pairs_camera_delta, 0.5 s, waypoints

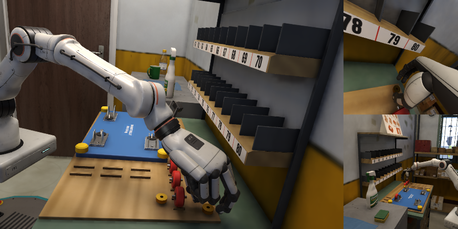R 92 209 602, 12 93 33, 83 8 -54, 44, tips 21 34 176, 33 99 178, 9 99 178, -14 57 94, -30 56 85. Base. Camera 423, 12 -94 -31

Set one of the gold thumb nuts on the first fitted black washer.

position x=+0 y=+19 z=+6 rotation rx=-1.4 ry=-3.6 rz=+13.1 grip=+1 thumb thumb_x=+0 thumb_y=+0 thumb_z=+0 index index_x=+0 index_y=+0 index_z=+0 middle middle_x=+0 middle_y=+0 middle_z=+0 ring ring_x=+0 ring_y=+0 ring_z=-1 little little_x=+0 little_y=+0 little_z=+0 | base forward=+0 left=+0 turn_left=+0.0
